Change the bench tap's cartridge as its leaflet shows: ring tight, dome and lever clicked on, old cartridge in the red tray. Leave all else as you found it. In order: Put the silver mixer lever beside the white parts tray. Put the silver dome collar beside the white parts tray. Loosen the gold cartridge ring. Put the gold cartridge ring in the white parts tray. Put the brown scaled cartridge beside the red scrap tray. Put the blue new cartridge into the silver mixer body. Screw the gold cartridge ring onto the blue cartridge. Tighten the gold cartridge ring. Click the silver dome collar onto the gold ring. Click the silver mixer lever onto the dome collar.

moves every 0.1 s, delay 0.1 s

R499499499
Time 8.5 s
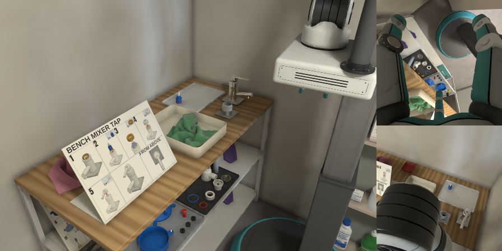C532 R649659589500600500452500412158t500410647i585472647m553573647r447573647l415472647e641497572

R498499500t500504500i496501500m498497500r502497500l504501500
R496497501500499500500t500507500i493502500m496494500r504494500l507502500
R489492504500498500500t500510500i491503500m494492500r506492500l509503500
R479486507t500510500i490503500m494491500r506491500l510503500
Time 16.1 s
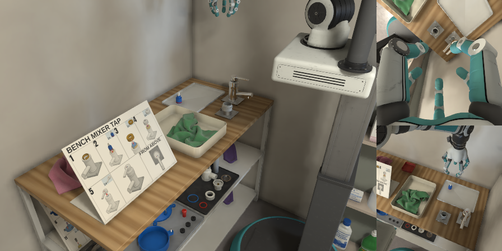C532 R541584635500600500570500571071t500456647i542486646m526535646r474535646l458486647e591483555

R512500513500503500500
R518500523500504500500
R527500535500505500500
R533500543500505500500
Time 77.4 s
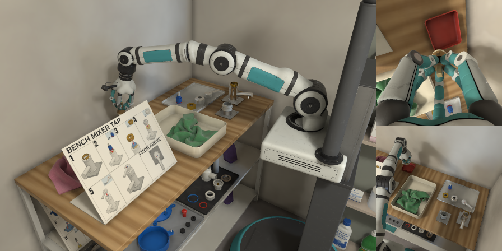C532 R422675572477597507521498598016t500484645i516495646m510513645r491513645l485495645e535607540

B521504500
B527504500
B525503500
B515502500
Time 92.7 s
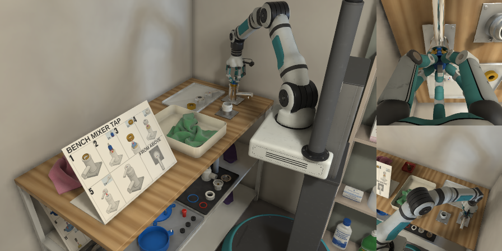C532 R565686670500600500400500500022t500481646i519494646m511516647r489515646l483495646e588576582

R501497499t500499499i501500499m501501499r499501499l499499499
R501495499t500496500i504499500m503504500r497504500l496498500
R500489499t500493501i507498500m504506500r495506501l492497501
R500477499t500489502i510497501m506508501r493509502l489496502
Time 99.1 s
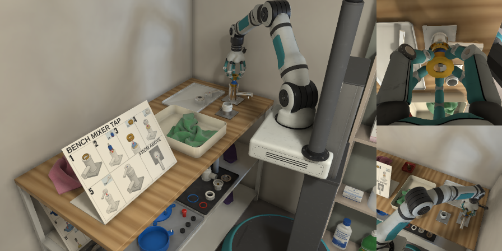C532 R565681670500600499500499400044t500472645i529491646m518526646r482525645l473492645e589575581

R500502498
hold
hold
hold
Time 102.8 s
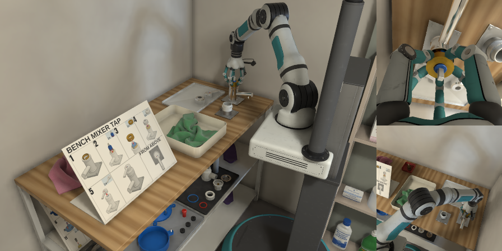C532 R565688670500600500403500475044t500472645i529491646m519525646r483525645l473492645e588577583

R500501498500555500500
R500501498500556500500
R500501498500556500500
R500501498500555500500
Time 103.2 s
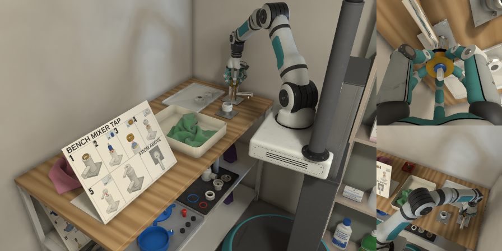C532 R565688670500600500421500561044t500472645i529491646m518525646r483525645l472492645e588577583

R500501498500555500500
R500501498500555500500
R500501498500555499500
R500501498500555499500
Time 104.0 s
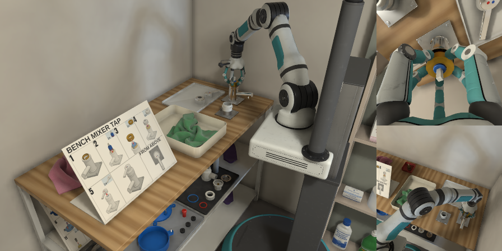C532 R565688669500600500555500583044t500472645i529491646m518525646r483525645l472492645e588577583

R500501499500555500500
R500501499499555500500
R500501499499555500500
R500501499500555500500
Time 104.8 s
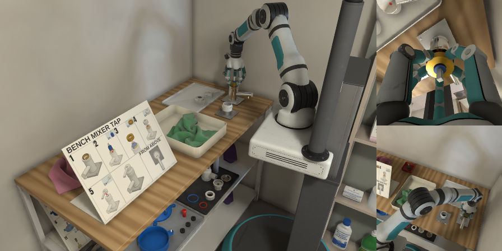C532 R565688670500600500577500436044t500472645i529491646m518526646r483525645l472492645e588577583

R501501499500535501500t500505498i491505497m495491497r506492497l508503498
R501501499500523500500t500500499i499500500m500499500r501500500l501500500
R500502499500511500500t500500499i500501500m500501500r500501500l500500499
Ri500500499l500500499
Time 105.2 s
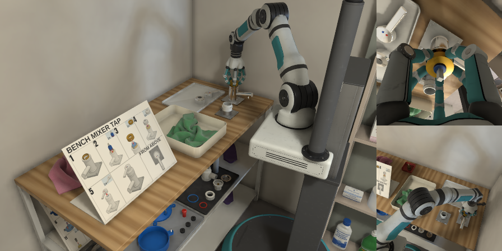C532 R565688670500600500549500413048t500469645i531490647m520527647r482527646l471491646e588577583

R501501498t500499500i500501499m500500499r500500499l500500499
R501500498t500497500i502500499m501501499r499501499l498499499
Rt500492501i506498500m504505500r495505500l492497500
Rt500489501i510497500m506508500r493508500l488496500
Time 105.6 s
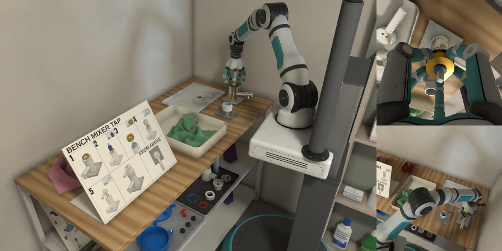C532 R565689670500600500549500413053t500466645i533489646m521529646r480528645l468490645e588577583

R500498499500499500500t500492501i508497501m504505501r495506501l491497501
R500498499500491500500i504499501
R501499499500480500500
R501499499500467500500
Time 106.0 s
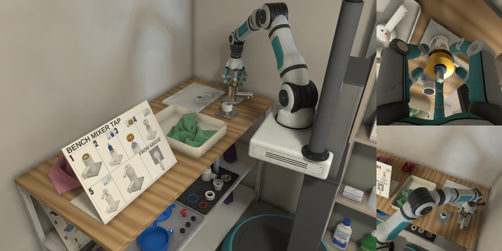C532 R565689670500600500560500420068t500458646i540487647m525534647r475534646l460487646e588577583

R501498499500457500500
R500498499500451500500
R500499499500448500500
R500499498500447500500
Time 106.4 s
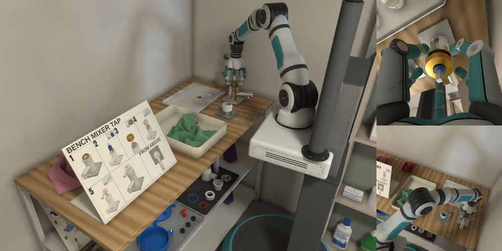C532 R565689670500600500595500468068t500458646i540487647m525534647r475534646l460487646e588577583

R501499498500447500500
R501498499500446501500
R501498499500446501500
R500499499500446500500
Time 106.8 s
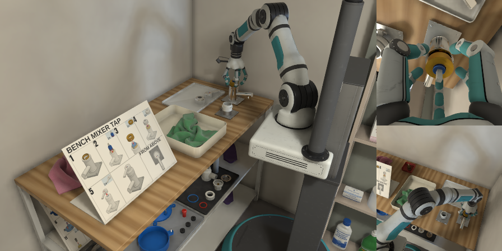C532 R565688670500600500585500553068t500458646i540487647m525534647r475534646l460487646e588577583

R500499499500447500500
R500499499500447500500
R501498499500446500500
R501498499500446500500
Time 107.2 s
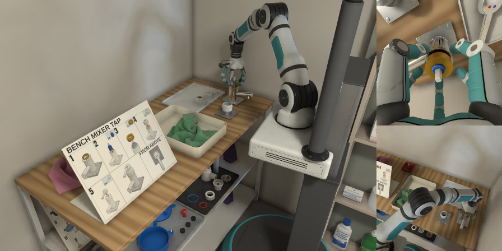C532 R565688670500600500522500598068t500458646i540487647m525534647r475534646l460487646e588577583

R500499499500447500500
R500499499500447500500
R500499498500446500500
R501498498500446500500
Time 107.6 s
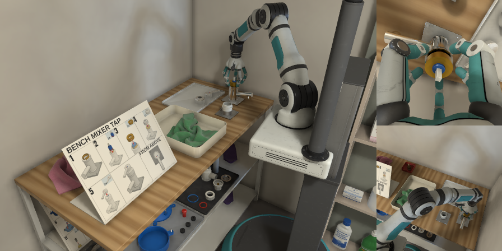C532 R565688670500600500446500584068t500458646i540487647m525534647r475534646l460487646e588577583

R501498499500446500500
R500499499500447500500
R500499499500447500500
R500499499500447500500
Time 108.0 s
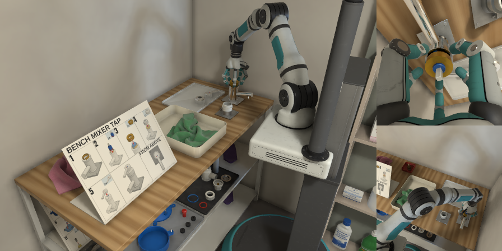C532 R565688670500600500405500531068t500458646i540487647m525534647r475534646l460487646e588577583

R501498499500450500500
R501499498500457500500t500502500i497501499m498498499r501498500l502500500
R501499498500470501500t500506500i493502499m496495499r503495500l505501500
R500499499500482501500t500509500i490503500m494492500r505493500l508502500
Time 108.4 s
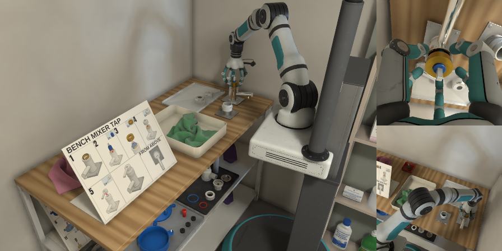C532 R565688670500600500408500461064t500460646i538488646m523532646r476533646l461487646e588577583

R500498499500490500500t500511500i489503500m493491500r506491500l510503500
R500498499501495500500t500501500i499500500m499498500r501498500l503501500
R500499499501498500500t500510496i486504494m492488494r509488494l514505494
R500499499t500523488i470509482m483476483r518475483l529509483
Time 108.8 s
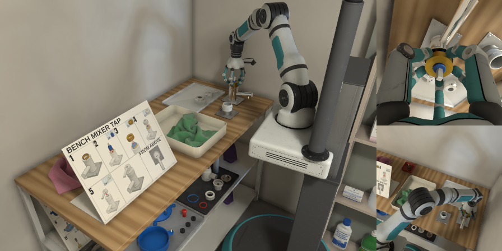C532 R565688670500600500412500452048t500467646i531490646m519526646r481526646l469490646e588577583

Rt500533480i458514469m475465470r525465470l541513471
Rt500531481i459513470m476467472r524467472l538512473
R501497498500503500500i460512471r523468473
R501497498500511500500t500530482l537512474
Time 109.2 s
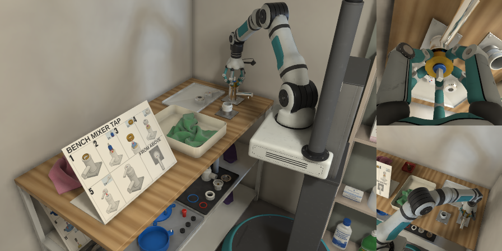C532 R565688670500600500412500453044t500470645i529492645m517524644r483524644l472491644e588577583

R500497498500521500500m477467473
R500497498500534500500
R500497498500544500500
R500497498500550500500
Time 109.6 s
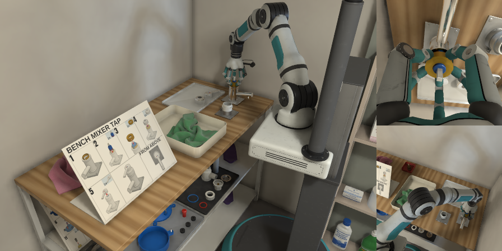C532 R565688670500600500401500488044t500470645i529492645m517524645r483524644l472491644e588577583

R501497498500553500500
R501497498500554500500
R500497498500554500500
R500497498500554500500
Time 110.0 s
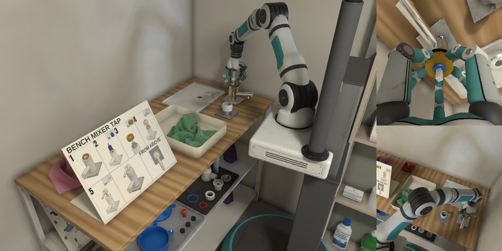C532 R565689670500600500427500568044t500470645i529492645m517524645r483524644l472491644e588577583

R500497498500554500500
R500497498500554500500
R501497498500554500500
R501497498500554500500
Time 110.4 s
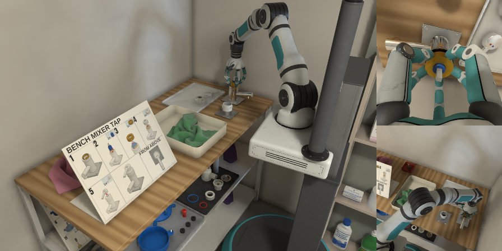C532 R565689670500600500497500600044t500470645i529492645m517524645r483524644l472491644e588577583

R500497498500554500500
R500497498501554500500i459510471r524468473
R500497498501554500500
R500497498500554500500
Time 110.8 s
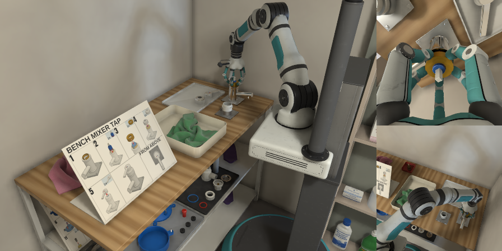C532 R565689670500600500569500572044t500470645i529491645m518524645r483524644l472491644e588577583

R500497498500554500500
R500497498500554500500
R500497498500554500500
R500497498500554500500l537510475
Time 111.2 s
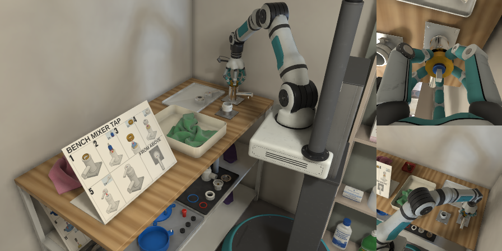C532 R565689670500600500600500501044t500470645i529491645m518524645r483524644l472492644e588577583

R500497498500554500500
R500497498500553500500
R500497499500550500500
R500497499500542500500t500519490i473508485m485478486r515479486l524507487
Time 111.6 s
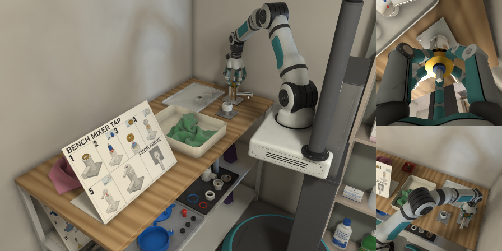C532 R565689670500600500578500438043t500470645i529491645m518524645r483524644l472491644e588577583

R500497498501530500500t500503499i495501499m497496499r503496499l505501499
R500497498501518500500t500499500i500500501m500500501r500500501l500500501
R500498499500508500500i500500499m500501500r500501500l499500500
Rt500500499i500500499r500500499
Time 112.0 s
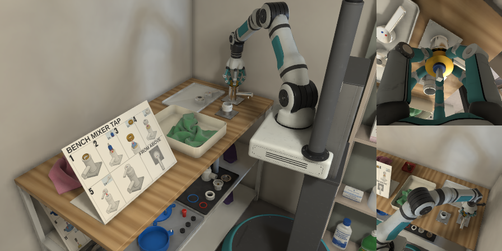C532 R565688670500600500549500413047t500467646i531490647m519525646r483525646l470491646e588577583

Rm500500499r500500499l500500499
R501499498500500500500t500497499i503499499m501502499r498502499l497499499
Rt500492501i508498500m504507500r494507500l492497500
Rt500490501i509497500m505508500r493508501l491496501
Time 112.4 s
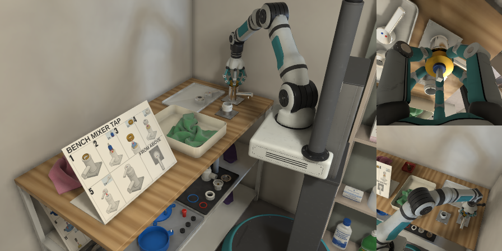C532 R565688670500600500548500412053t500464645i534489645m521528645r481528645l467490645e588577583

R500499499500496500500t500494501i506498501m504506501
R500499499500488500500t500498501m502503501r497503501
R500499499500477500500r499501501l499500501
R501498499500464500500
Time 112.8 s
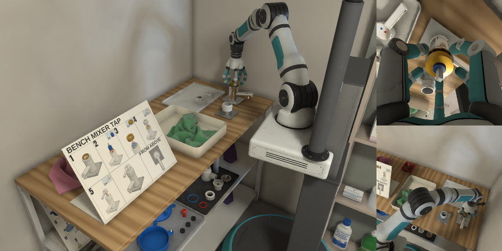C532 R565688670500600500563500422068t500458646i540487646m525534646r475534646l460487646e588577583

R501498499500455500500
R501499499500450500500
R500499499500447500500
R500499499500446501500
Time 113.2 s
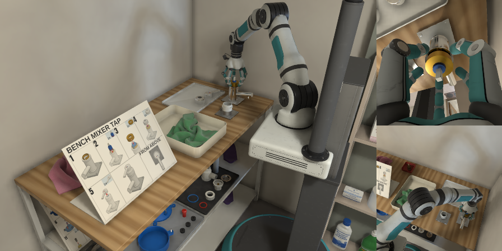C532 R565688670500600500598500483068t500458647i540487646m525534646r475534647l460487646e588577583

R500499499500446501500
R501499499500447500500
R501499498500447500500
R500499498500446500500
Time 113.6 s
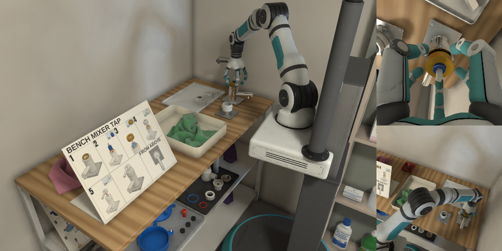C532 R565688670500600500582500558068t500458647i540487646m525534646r475534647l460487646e588577583

R500498499500446500500
R500498499500446500500
R501499499500447500500
R501499499500447500500
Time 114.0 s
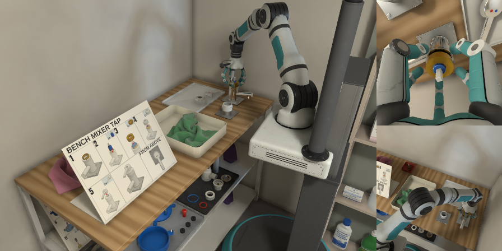C532 R565688670500600500516500599068t500458647i540487646m525534646r475534647l460487646e588577583

R500499499500446500500
R500499499500446500500
R500499499500446500500
R501499499500447500500
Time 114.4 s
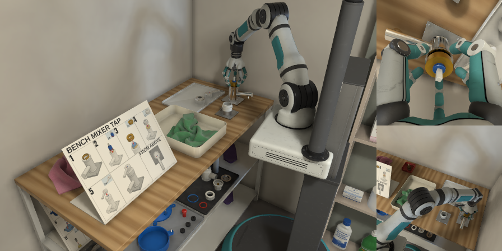C532 R565688670500600500441500581068t500458647i540487646m525534646r475534647l460487646e588577583

R501499499500447500500
R500499498500446500500
R500498498500446500500
R500498499500448500500
